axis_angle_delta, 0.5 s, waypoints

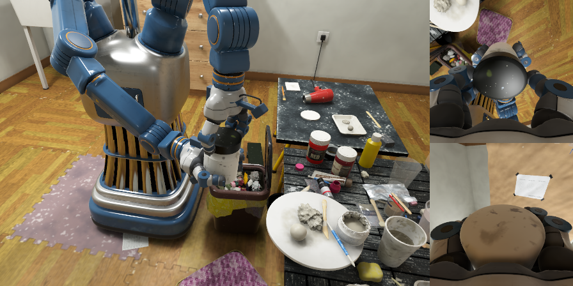R 488 420 339, 41 91 0, -91 41 0, 54, tips 0 -39 115, 15 36 117, -15 40 117. L 478 408 424, 3 -4 -100, 90 -44 5, 71, tips 0 47 116, 14 -47 117, -16 -46 117. Camera 984 480 777, -80 -14 -59, -18 98 1

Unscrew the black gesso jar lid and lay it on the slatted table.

right position: -0.1 -0.1 0.1; rotation: 0.24 0.88 -0.42 0.4; gripper: 4.0; thumb: 0.0 2.3 -0.9; index: -0.2 -2.0 -0.6; middle: 0.0 -1.0 -0.2
left position: -0.2 0.2 2.0; rotation: 0.01 0.03 -1.00 0.1; gripper: 5.6; thumb: 0.0 -2.4 -0.6; index: -0.1 2.1 -0.4; middle: 0.3 2.1 -0.4
